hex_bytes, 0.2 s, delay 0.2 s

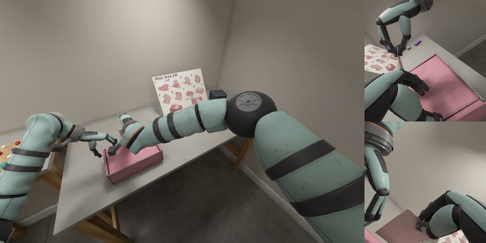R -232 343 389, -30 82 49, -42 -57 70, 0, tips 12 34 103, 17 42 104, 3 44 105. L -314 420 322, 15 98 -15, -78 3 -63, 46, tips 13 -10 105, 18 -69 105, 3 -68 105. Base. Camera 544, 0 62 78, 100 0 0

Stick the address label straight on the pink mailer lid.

7FE76C8507FA7FE832FFF8008008008008008008008008008008008008008008006E3800800800800800800800800800800800800
